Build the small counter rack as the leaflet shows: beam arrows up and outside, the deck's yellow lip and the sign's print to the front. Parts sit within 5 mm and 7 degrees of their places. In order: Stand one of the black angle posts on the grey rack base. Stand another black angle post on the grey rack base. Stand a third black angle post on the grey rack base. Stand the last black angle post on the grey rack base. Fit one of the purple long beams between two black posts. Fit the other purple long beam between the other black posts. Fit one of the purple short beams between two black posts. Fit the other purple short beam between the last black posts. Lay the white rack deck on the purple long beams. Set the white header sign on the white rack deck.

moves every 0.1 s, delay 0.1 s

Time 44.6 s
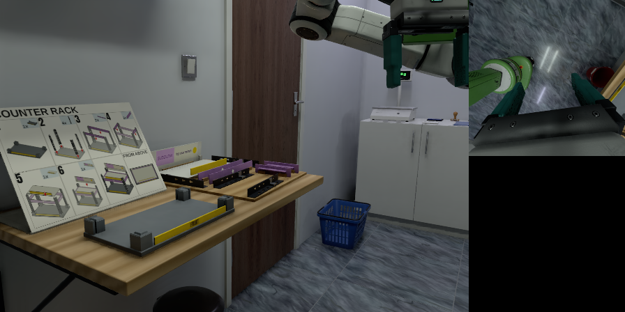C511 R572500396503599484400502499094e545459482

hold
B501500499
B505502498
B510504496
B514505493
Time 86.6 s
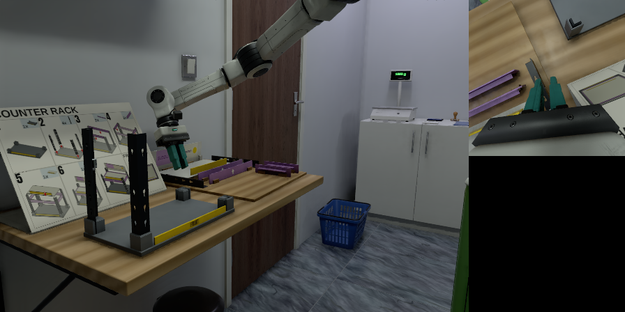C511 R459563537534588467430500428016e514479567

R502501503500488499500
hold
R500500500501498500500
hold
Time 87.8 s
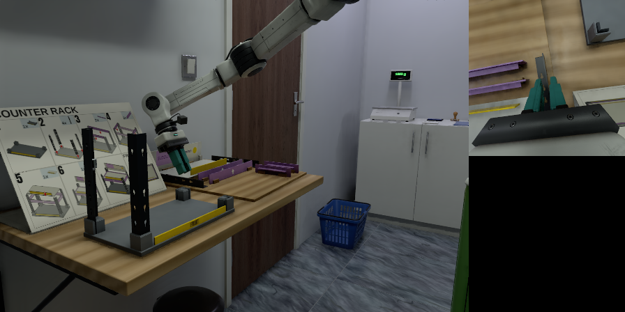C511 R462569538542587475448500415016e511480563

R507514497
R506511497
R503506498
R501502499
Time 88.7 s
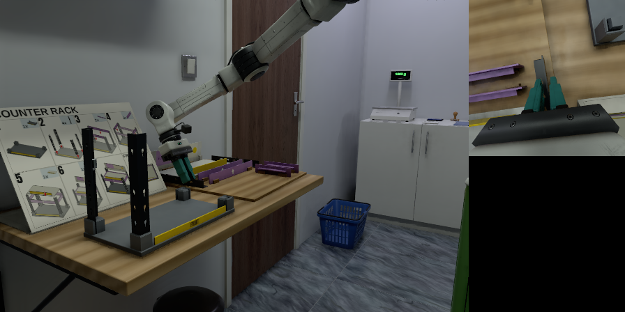C511 R465574537541587475448500415014e512482562

hold
hold
hold
hold
R500492500
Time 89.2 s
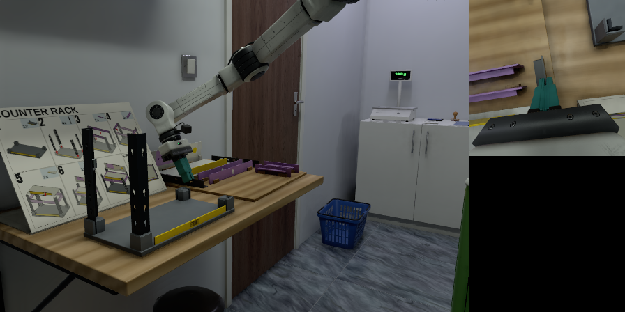C511 R465574537541587475448500415002e512482562

R500483500500501500500
R498474498500503501500
R496470494500507501500
R491467489502515502500
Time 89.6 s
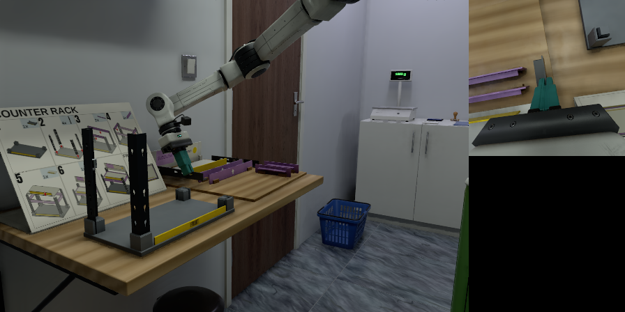C511 R464566536540588473445500417002e514480566

R486467483503523503500e513495515
R484471479504527504500
R485476479505528505500
R486480480506529504500
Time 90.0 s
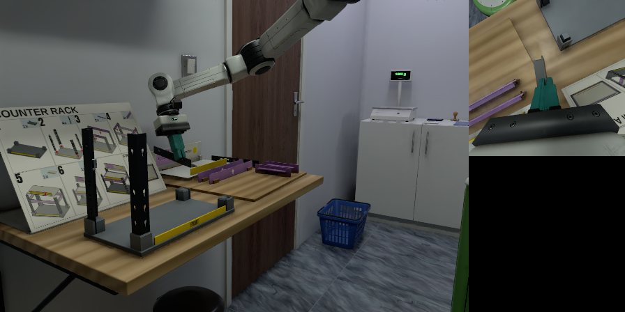C511 R458553529526591467420500440002e518477572

R487483481506529503500
R489486481507529503500
R491488482508529503500
R494491483509529501500
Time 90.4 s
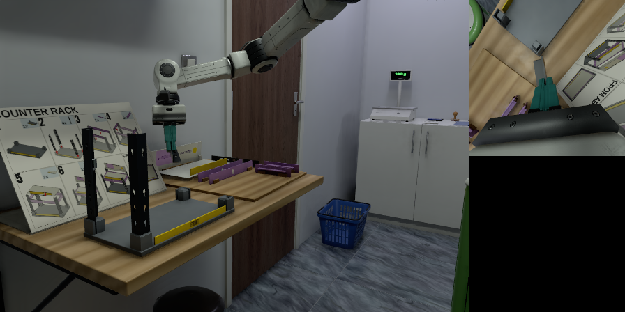C511 R453547521507595469402500479002e521475575

R496493485510529500500
R499495486511528499500e490496495
R502496486511528498500
R505499486511528497500
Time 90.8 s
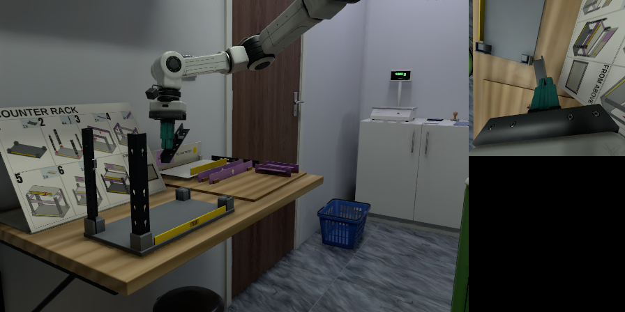C511 R452544514497598483402501521002e519473575

R508500487511527496500
R511502487511527494500
R513502488511528493500
R516503488510527492500
